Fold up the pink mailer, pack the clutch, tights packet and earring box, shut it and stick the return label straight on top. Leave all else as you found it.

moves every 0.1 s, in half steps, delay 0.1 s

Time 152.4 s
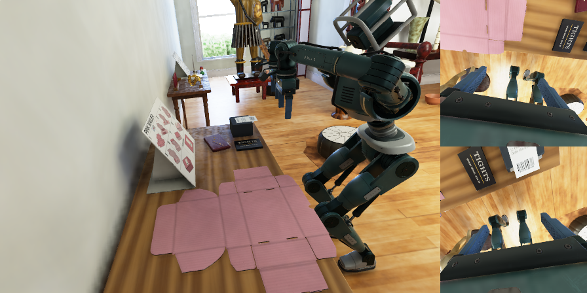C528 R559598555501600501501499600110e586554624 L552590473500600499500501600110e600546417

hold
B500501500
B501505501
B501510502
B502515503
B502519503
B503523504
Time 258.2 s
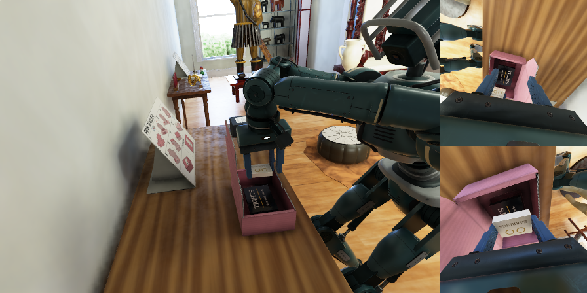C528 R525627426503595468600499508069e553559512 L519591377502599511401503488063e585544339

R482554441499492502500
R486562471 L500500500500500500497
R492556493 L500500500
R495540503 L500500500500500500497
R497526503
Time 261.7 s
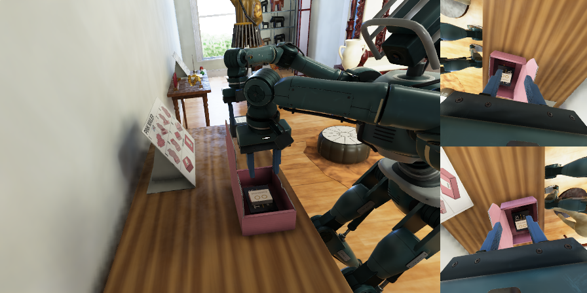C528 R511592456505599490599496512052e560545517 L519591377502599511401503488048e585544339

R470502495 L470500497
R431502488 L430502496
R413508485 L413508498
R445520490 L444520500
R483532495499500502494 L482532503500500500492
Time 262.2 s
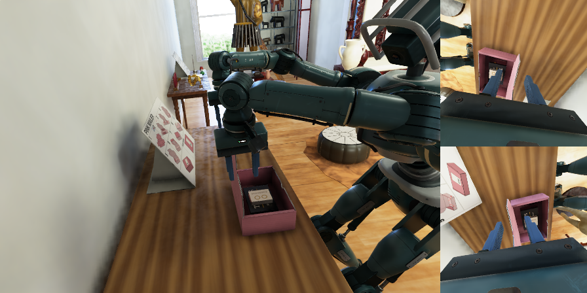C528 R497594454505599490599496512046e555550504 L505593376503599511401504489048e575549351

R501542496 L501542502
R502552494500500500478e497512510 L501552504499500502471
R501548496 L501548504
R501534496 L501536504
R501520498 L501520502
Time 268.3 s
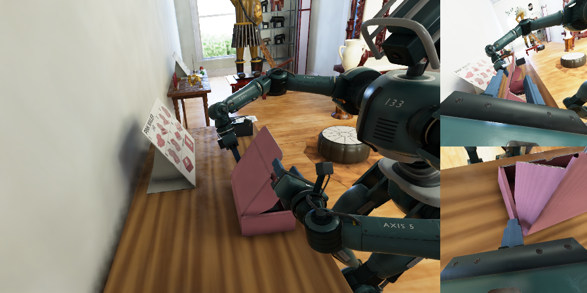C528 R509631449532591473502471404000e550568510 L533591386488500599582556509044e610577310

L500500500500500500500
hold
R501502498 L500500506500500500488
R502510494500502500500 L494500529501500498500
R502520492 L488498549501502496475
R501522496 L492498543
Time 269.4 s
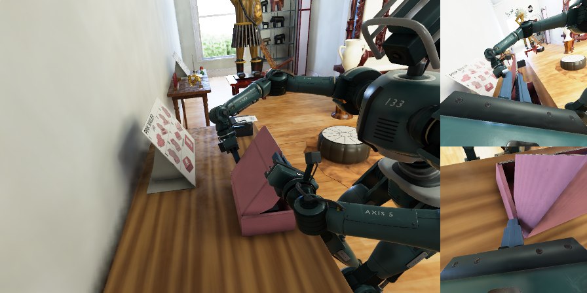C528 R510635448532590472501470405000e550570509 L532591396489500599583555509003e605577312

hold
L500502500498498506500
L510512501497498532500
L521522500496498557500
L523528500493498567500
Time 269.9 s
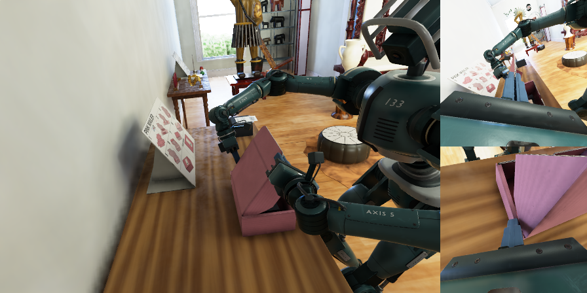C528 R510634448532590472501470405000e550570509 L534592397489500599573568508002e607579311

L519530499494498571500e517518492
L516532501494498571500
L513534500494498571500
L509536498494498571500
L504536499494500571500
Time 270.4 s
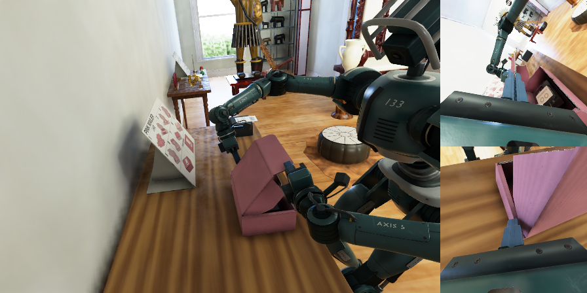C528 R510634448532590472501470405000e550570509 L540601397489500599510600501002e611585310

L501534498494500571500
L499534498494500569500
L494534498494500569500e497518503
L492532498496500572500
L488528497496500572500
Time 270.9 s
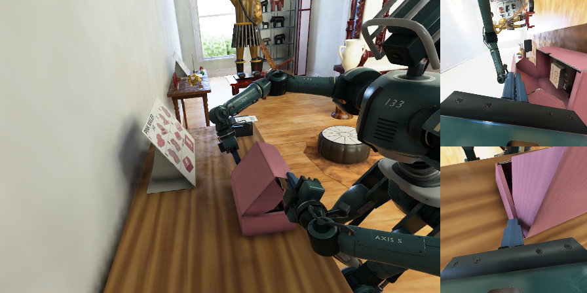C528 R510635448532590472501470405000e550570509 L539610397489501599452588494002e610592311

L490522497496498557500
L501504498502500507500
L511486499505500460500
L511474499508500438500
L506470500508500436520
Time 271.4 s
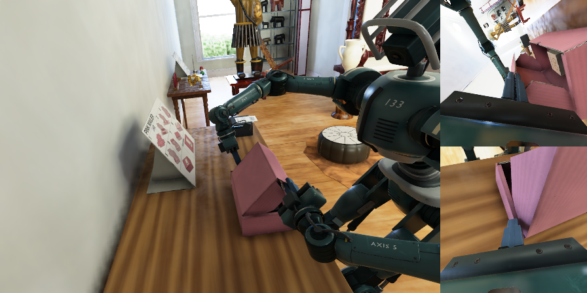C528 R510635448532590472501470405000e550570509 L540611397489501599444583493002e611592311

L502480499507500460500
hold
hold
L498502499500500500500
hold
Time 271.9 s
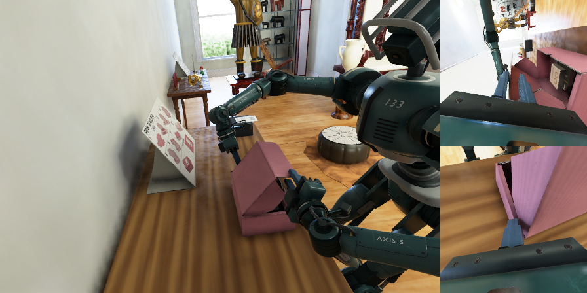C528 R510635448532590472501470405000e550570509 L540608397489500599466594496022e611590310

L498498491500500494512
L498486456503500470500e515478492
L498468427500504456529
L494454436479518486500
L488450463456532521500
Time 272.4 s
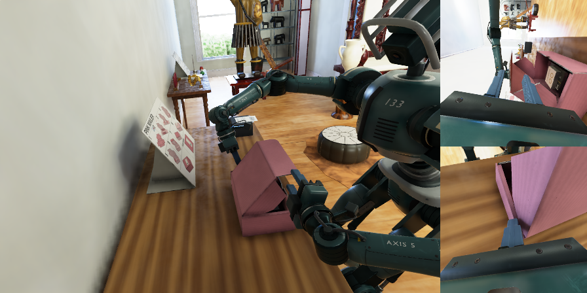C528 R510634448532590472501470405000e550570509 L540603386492503600485599495047e613584309

L484450483448538537500
L483456493446540541500
L480466513446540541500
L476476531445540540500e433430551
L476480541445542540500
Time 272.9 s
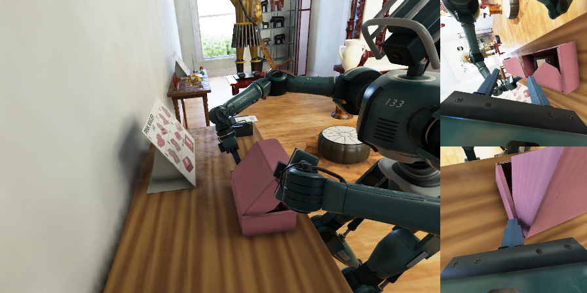C528 R510635448532590472501470405000e550570509 L536591385516552584446576463060e596569318

L475482543446542541500
L475492549446540541500
L477504558446540541500
L480518567445540540500
L482526576446540541500
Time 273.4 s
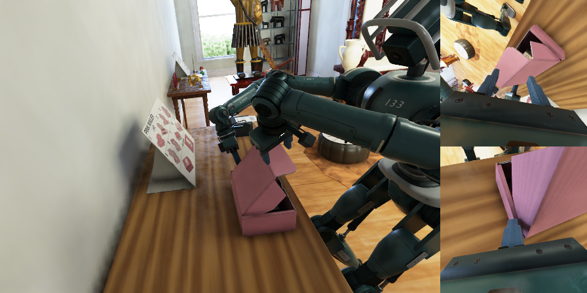C528 R510635448532590472501470405000e550570509 L529589398512592538410527465060e581552338

L481528580446540541500
L481524572452536536500
L488514542473520521500
hold
L499502498499500502500
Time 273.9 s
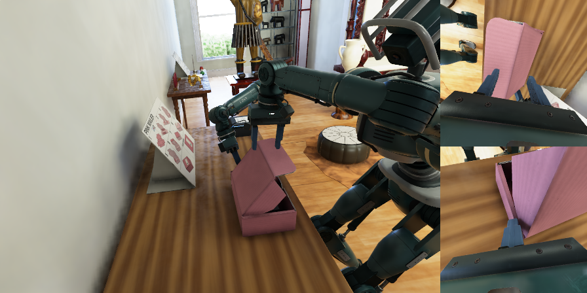C528 R509635448532590472501470405000e550570509 L525594415490599499401490489060e576544356

hold
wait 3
L498502501
hold
hold
L500508500
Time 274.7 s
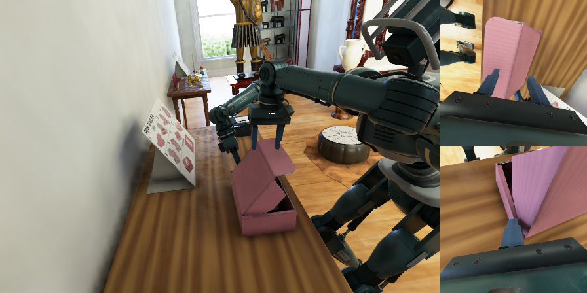C528 R509635448532590472501470405000e550570509 L525594415489599499401489489060e576544356

L515532500e503502488
L530556498500498500494e504508478
L534564499501498502500e505512476
L530560503500500506496e504512480
L516548503499500512500
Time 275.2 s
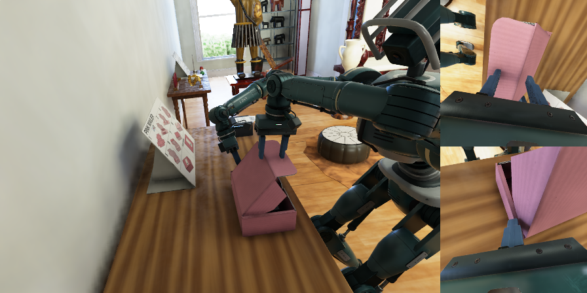C528 R509635448532590472501470405000e550570509 L533607415486599499402486489051e577547351

L500538500497500516500
L488534499498500522500
L482532497497500524493
L484530497499500518500
L486528498498500514496
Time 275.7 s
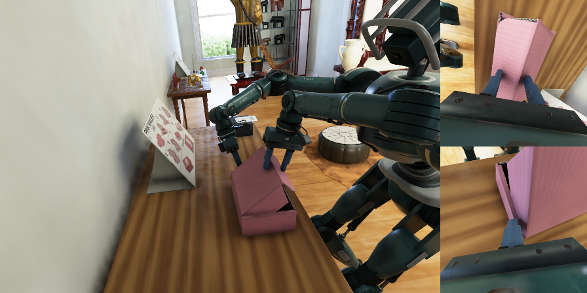C528 R509634448532590472501470405000e550570509 L532615415470595497405470489044e577547349

L492530500497500524500
L498532501496498534500
L504532501496498534500
L504532501498500529503
L506534502497500524500
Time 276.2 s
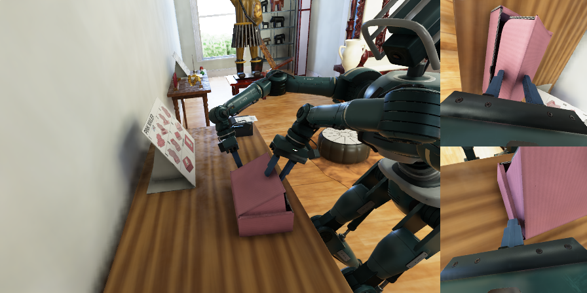C528 R509634448532590472501470405000e550570509 L533623415445584494417445491041e576547351

L508534502497500518521
L514528502500500492500
R503508505502498501500 L520520502504498464527e503502490
R508484531502492507500 L522520502506498450500
R516458565504484516540 L522520504507500448500
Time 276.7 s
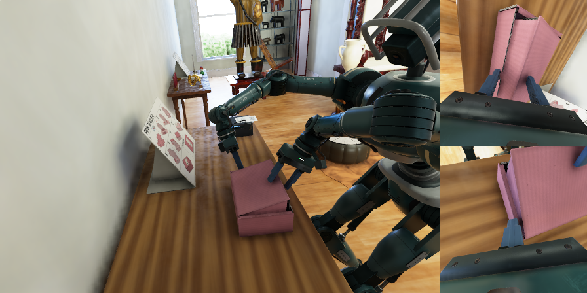C528 R510633451531591473504471405000e551569513 L537630416459591495410459489070e575550351

R526458589504472528540 L517524505506502452500
R537478602505460539540e557456610 L510526503505502460500
R540492612506454543537e574468619 L504522501503500476500
R542492612506454543500e584488618 L502516501
R543492610504454543500e597504616
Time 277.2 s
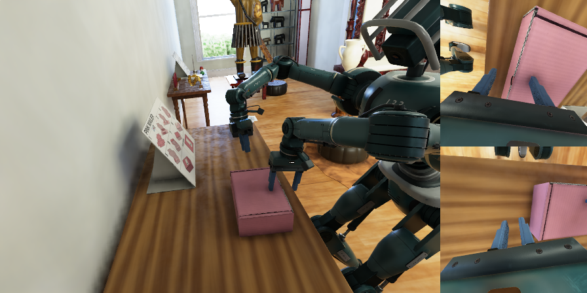C528 R518627476507598483542481411032e568559543 L540635416486599499402486489070e572556351

R543494610504454543500 L498500499
R543494610506454543500 L484470491504500499500
R541492610506456543500 L466440480509500498460
R541490608506456543500 L456442466518502497460
R541494608506456543500 L451462454526504495464
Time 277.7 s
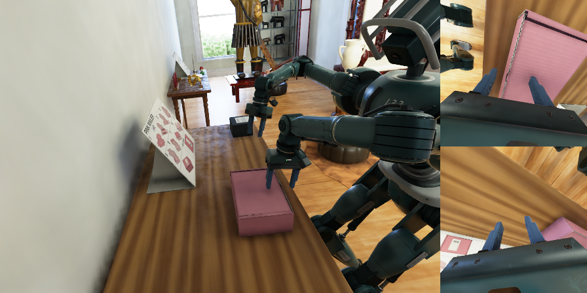C528 R529624507473594481578510438046e604574570 L535627413487599504402487488060e576555344

R537502609505458541500e656608523 L449476448531502494500
R532506611505460539500e643608496 L449478446531502494500
R532512613506460537500e623596478 L447476445531502494500
R530516611506460537500e603580468 L451478448530502496500
R530516611506462537500e577566464 L470490468517502499500
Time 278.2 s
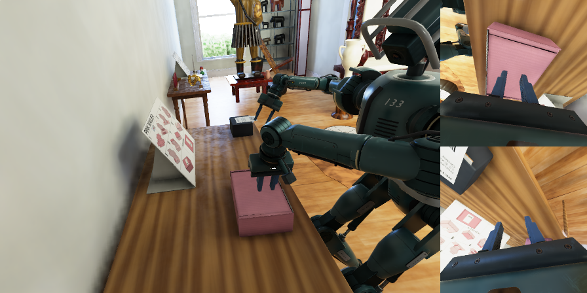C528 R539625537448580468585545473046e641602569 L521620398492594532401496488028e583565331

R528512610504462537500e549554468
R522516611504464535500e519542478 L499500502500500500500
R512518610505466533500e488526492
R492518606504472528500e458508509 L500500500
R477518600503478524500e441492518
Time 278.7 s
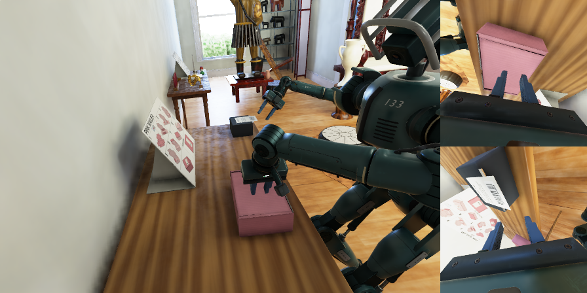C528 R544629568439562451570571501046e643611564 L519619395493593537401497488028e583566331

R482512561504486514500
R493504523
hold
hold
hold
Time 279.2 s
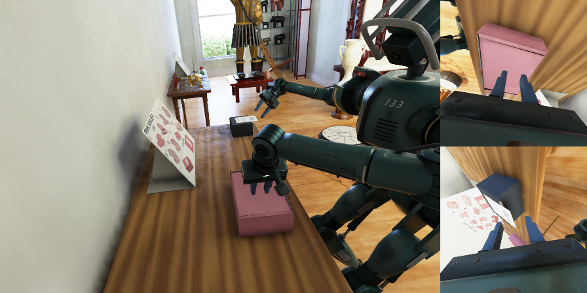C528 R541631579438557446564577508046e637610566 L519619395493593537401497488028e583566331

R500500500500500500500
hold
hold
L502498501
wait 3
R479510479500500500497
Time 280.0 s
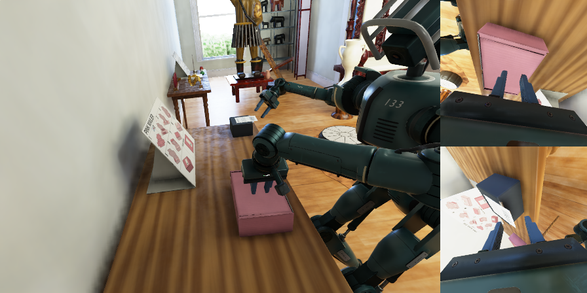C528 R541631579438557446564577508046e637610566 L519618396493593537401497488028e583565331

R461516462
R461510464
R469498472500502500489
R482486484
R495480494500500500466
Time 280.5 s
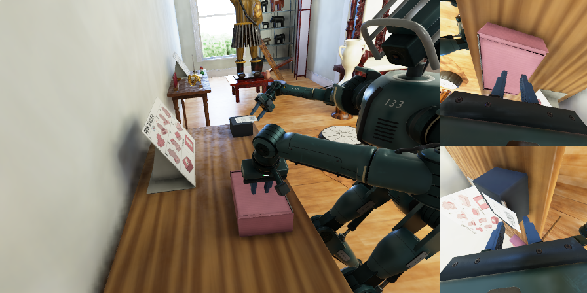C528 R533633571438557447564577508032e634608567 L519618396493593537401497488028e583565331

R500486500
hold
hold
hold
hold
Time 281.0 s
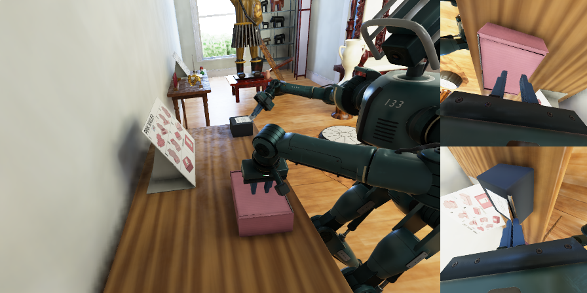C528 R532630571438557447564577508000e634608568 L519618396493593537401497488028e583565331

R500498500
R499484502499500496500e493496502
R496468501500500492500e485484508
R488456499501500488500e475468514
R480444496502500486500
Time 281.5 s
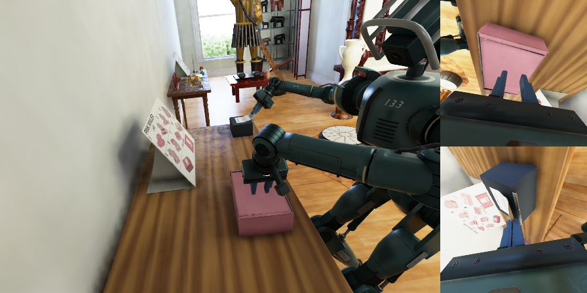C528 R531624571441561447568573508000e631604569 L519618396493593537401497488028e583565331

R468426489502500486500
R464420475501500484500
R470440445501500488500
R482466413502500494500e491490502
R490486393501500498500e502508499
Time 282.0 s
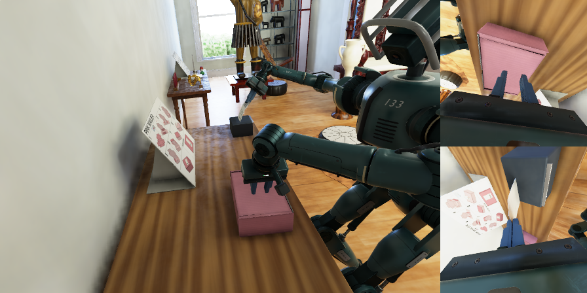C528 R524608561448568448576565509000e623592572 L519619396493593537401497488028e583565331

R492494383e502506499
R496500378498502499500e500498500
R498500379e493482502
R496500378500500500500
R495500376
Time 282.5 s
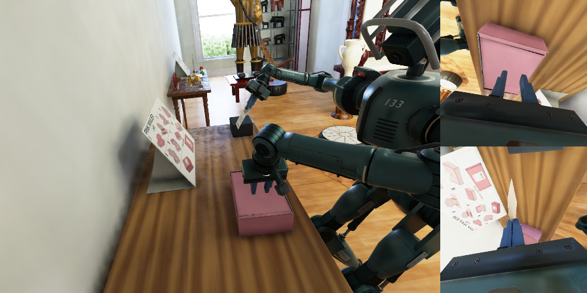C528 R522607525448569449576564508000e621589572 L519619396493593537401497488028e583565331

R496500378
R496500378
R494498377500502500500
R494498377
R495500376
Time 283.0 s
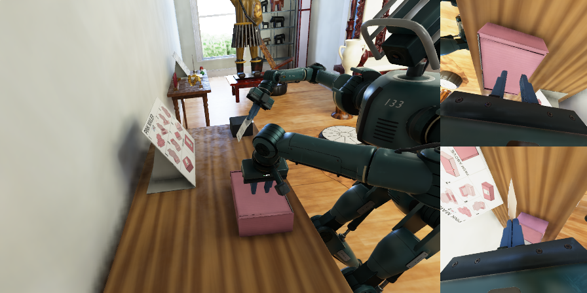C528 R521607494448569450576564508000e605574570 L519618396493593537401497488028e583565331

R496500378
R494498377
R495498376498502501500e404434430
R495500376e406440416
R494498377e410454407
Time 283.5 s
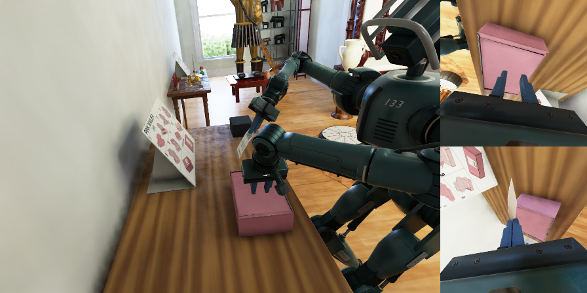C528 R521607460447568449576564507000e579556553 L519618396493593537401497488028e583565331

R494500377e416466396
R494498377500502500500
R492498377
R494498386e448488393
R495498430
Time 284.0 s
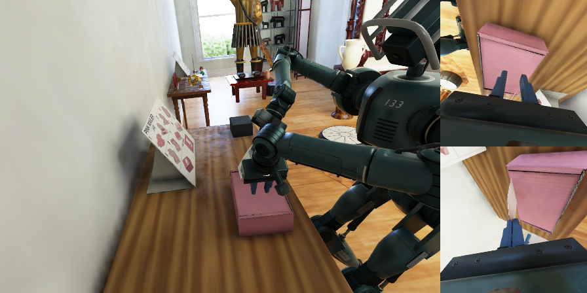C528 R520608424447569450577564506000e560550524 L519619396493593537401497488028e583565331

R497498476
hold
hold
hold
hold
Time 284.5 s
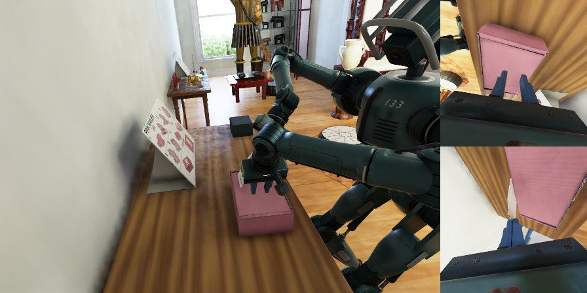C528 R519607421447568450576564506000e559549521 L519618396493593537401497488028e583565331

R499516498
R500532494
R502530494
R506520500 L498502506
R518520501501500504500 L494506529500502500500
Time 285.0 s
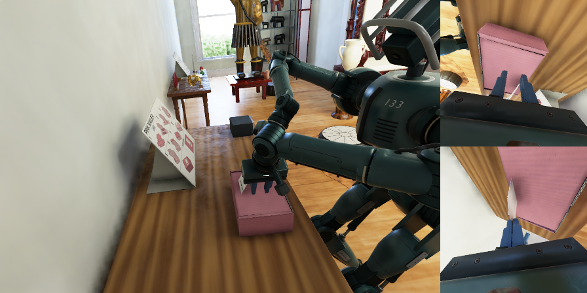C528 R520613420447568450576564506000e557553519 L519619396493593537401497488028e583566331

R528526504500500508500 L487510552500504500500
R532534503500500508500 L484512562
R529538502e491524495 L485514564500502500500e468498547
R525542501499500504500e490526493 L488518561500502500500e470500545
R518544501499500504500 L491522560500502500500e473508542
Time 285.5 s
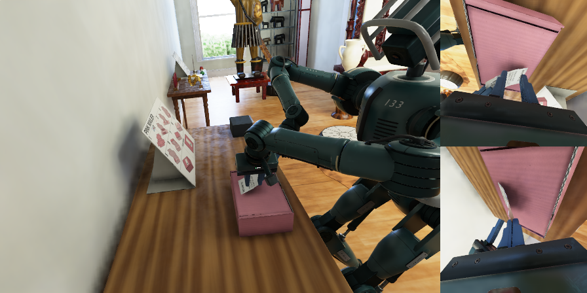C528 R528624420443564449572569506000e555560519 L515623414494593537400497491028e574566342

R512540501499500504500 L493530558e476512541
R506534502501500504500 L498536551e482514532
R502520501 L501542532e488518519
R500506500499500502510 L499542510e493518508
R498500499500500500507 L500528500
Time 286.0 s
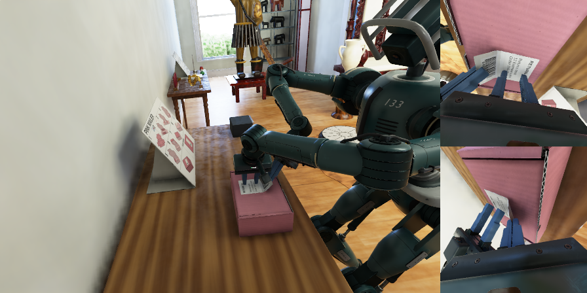C528 R529630421441563449570571506004e553566518 L514632423494593537400497492028e569570350

R498498499500500500509
R501496498
R505496504
R522494519
R537490538501500498500 L501508498
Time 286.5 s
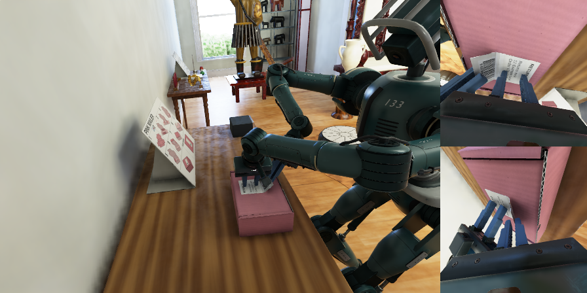C528 R533628424441563449571571506008e554565520 L514632423494593538400497492028e569570350

R526474568501500488500e538466569 L511490499
R508460588502500478540e562446595 L523472498
R498460585502500473540e571448594 L541472502
R493468573502500473540e565458569 L553492503
R489476559503500476540 L535522502
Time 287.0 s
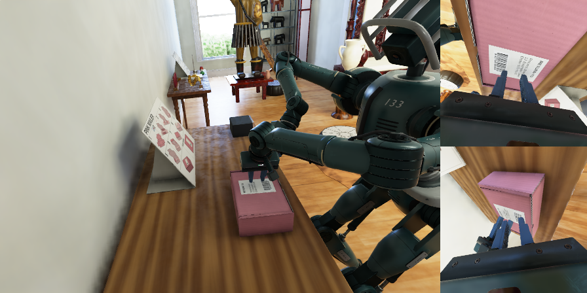C528 R534620443453573451582557507031e568555541 L522628423494593537400497492028e572566345

R487482552502500478539 L512538501
R485486550501500475500 L502530501
R485486550501500475500 L500506500
R485486550503500476500 L502490501
R486486548502500478500e519508520 L502470492500500500540
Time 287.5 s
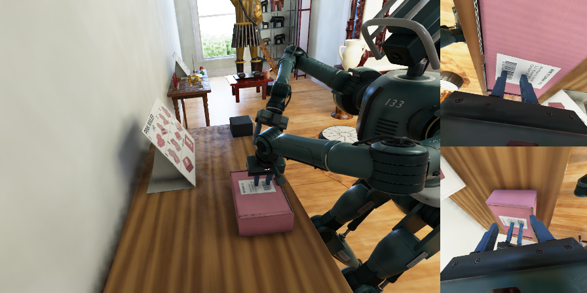C528 R530615459473584453594535507070e578554551 L524631423494593537400497492028e572568345

R488484549500498477500e516506515 L507456454500500500540
R491486545500498477500e511508512 L515456413500500500540
R495492526502500486500e504508507 L520456395
R498498508e499504502 L521458394
L520458395
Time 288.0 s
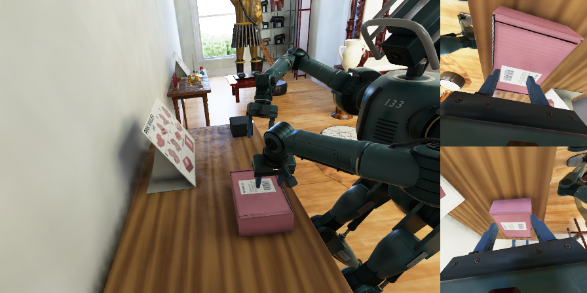C528 R528613466484587453597523508070e580556554 L528620402493593537400496491066e585564329

R500500500500500500500 L518458395
L519458393
L518462401
L512476439
L504492480
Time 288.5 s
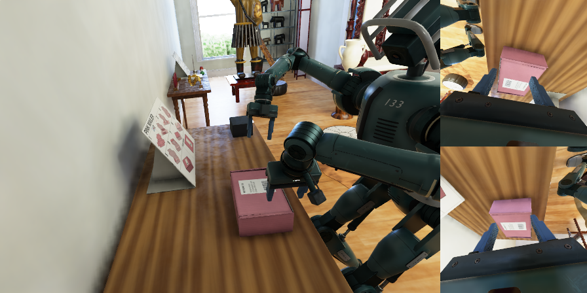C528 R528613466484587453597523508070e580556554 L533610377493592538400497491070e600565317

hold
hold
hold
hold
hold
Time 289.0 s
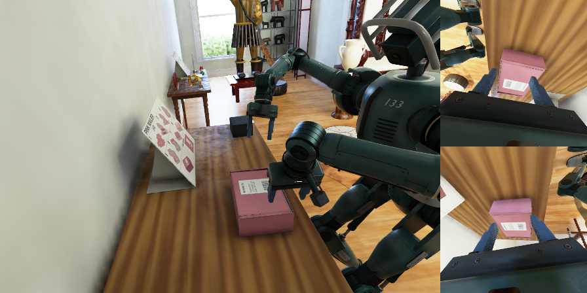C528 R528613466484587453597522508070e580556554 L533610377494593537400497491070e600565317

hold
hold
hold
hold
hold
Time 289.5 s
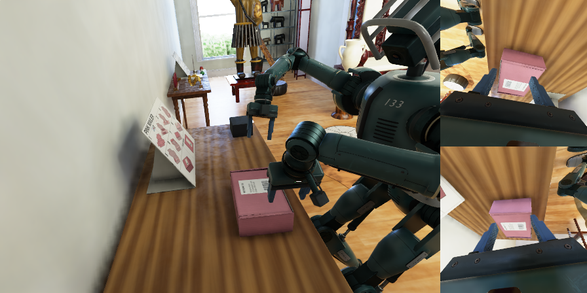C528 R528613466484587453597523508070e580556554 L533610377494593537400497491070e600565317

done
